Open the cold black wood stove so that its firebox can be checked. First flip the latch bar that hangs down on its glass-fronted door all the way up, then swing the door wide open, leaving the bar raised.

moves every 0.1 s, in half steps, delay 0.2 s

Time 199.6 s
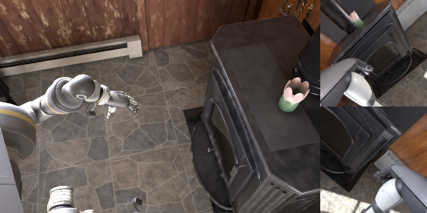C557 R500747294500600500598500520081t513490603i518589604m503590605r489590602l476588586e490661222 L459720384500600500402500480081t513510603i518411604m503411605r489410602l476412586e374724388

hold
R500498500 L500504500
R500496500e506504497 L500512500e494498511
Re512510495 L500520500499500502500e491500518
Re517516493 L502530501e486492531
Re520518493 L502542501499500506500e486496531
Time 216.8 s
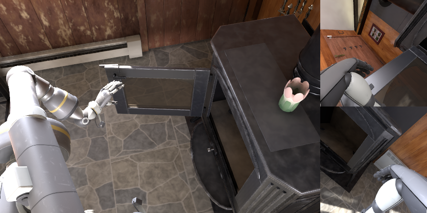C557 R500747294500600500598500520081t513490603i518589604m503590605r489590602l476588586e503676218 L443770439559553561463585462081t512511603i518411604m503410605r489410602l476412586e366702411

L498494474e500500500
L499498493
hold
hold
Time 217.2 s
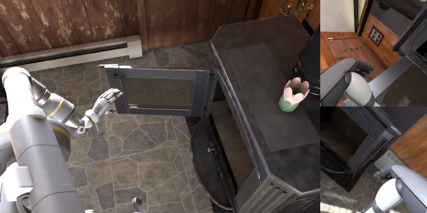C557 R500747294500600500598500520081t513490603i518589604m503590605r489590602l476588586e503676218 L443768430559553561463585462081t512511603i518411604m503410605r489410602l476412586e365702411

hold
hold
hold
hold
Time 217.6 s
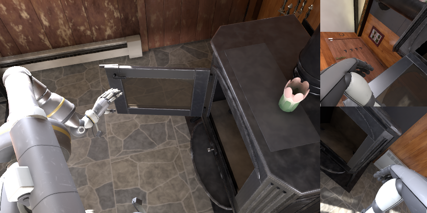C557 R500747294500600500598500520081t513490603i518589604m503590605r489590602l476588586e503676218 L443768430559553561464585462081t512511603i518411604m503410605r489410602l476412586e365702411

hold
hold
hold
hold
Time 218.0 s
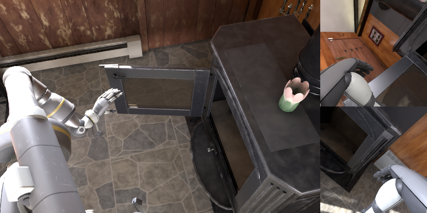C557 R500747294500600500598500520081t513490603i518589604m503590605r489590602l476588586e503676218 L443768430559553561464585462081t512511603i518411604m503410605r489410602l476412586e365702411

hold
hold
hold
hold
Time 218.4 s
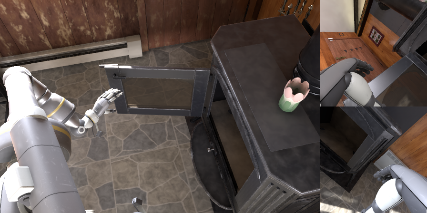C557 R500747294500600500598500520081t513490603i518589604m503590605r489590602l476588586e503676218 L443768430559553561464585462081t512511603i518411604m503410605r489410602l476412586e365702411

done
